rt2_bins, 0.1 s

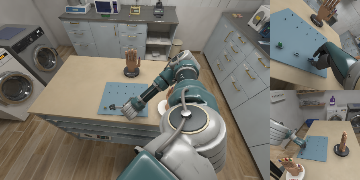R 358 -303 44, 3 -5 -100, 55 -83 6, 4, tips 15 33 124, 16 61 126, 7 43 74, -10 40 66, -22 39 59. Base. Camera 103 -60 716, 41 -44 -80, -73 -68 0

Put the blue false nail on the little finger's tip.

0 128 128 128 128 128 128 255 128 130 128 128 126 128 128 128 128 128 128 128 128 128 128 128 128 128
